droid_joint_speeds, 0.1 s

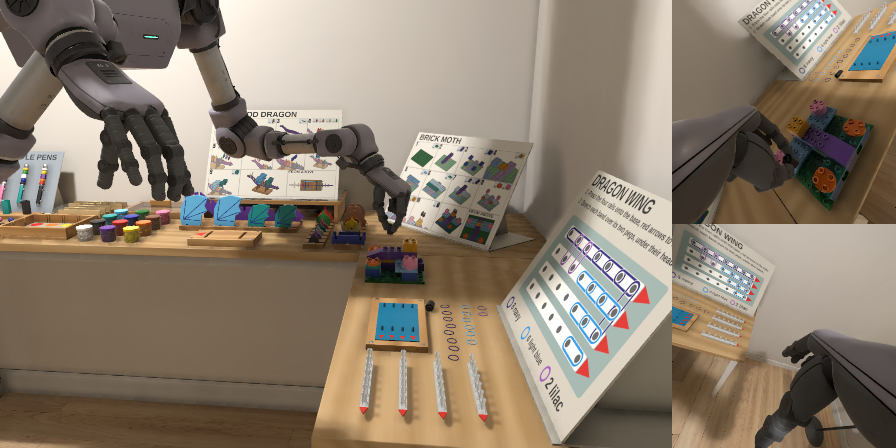R joints 7 24 133 21 -101 16, 450 -330 307, 0 0 -100, 100 0 0, 96, tips 15 -12 123, 26 105 124, 5 106 125, -16 106 122, -40 102 103. L joints -7 27 103 26 -57 2, 454 395 92, 1 -2 -100, -100 7 -1, 1, tips 13 -36 123, 21 -59 125, 5 -45 62, -12 -42 56, -28 -40 51. Torso joints 633. Base. Camera 939 -767 414, -46 85 -25, 88 48 -1

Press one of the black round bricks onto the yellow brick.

[0.00, -0.03, 0.00, -0.02, -0.01, -0.01, 0.00, 0.000, 0.000, 0.000, 0.000, 0.000, 0.000, 0.000, 0.000, 0.000, 0.000, 0.000, 0.000, 0.000, 0.000, 0.000, 0.41, 0.04, -0.25, 0.68, -0.21, -0.95, 1.00, 0.000, 0.000, 0.000, 0.000, 0.000, 0.000, 0.000, 0.000, 0.000, 0.000, 0.000, 0.000, 0.000, 0.000, 0.000, 0.000, 0.000, 0.000, 0.00]
